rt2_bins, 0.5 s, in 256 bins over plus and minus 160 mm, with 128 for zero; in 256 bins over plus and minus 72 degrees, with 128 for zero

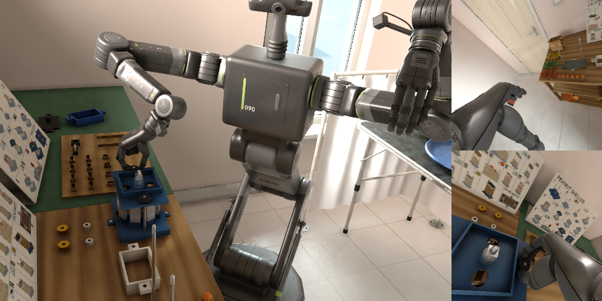R 403 -274 133, 0 0 -100, 45 -89 0, 20, tips 14 28 124, 24 63 125, 6 63 125, -9 40 59, -21 40 54. L 420 397 477, 0 0 -100, -100 0 0, 96, tips 15 12 123, 21 -106 124, 4 -106 125, -13 -107 122, -28 -104 102. Base. Camera 1345 381 816, -82 -32 -47, -40 91 8

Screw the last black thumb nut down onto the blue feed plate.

0 128 128 128 128 128 108 241 129 134 124 127 124 126 128 125 126 127 129 127 127 129 126 128 128 128 128 128 128 0 128 128 128 128 128 128 128 128 128 128 128 128 128 128 128 128 128 128
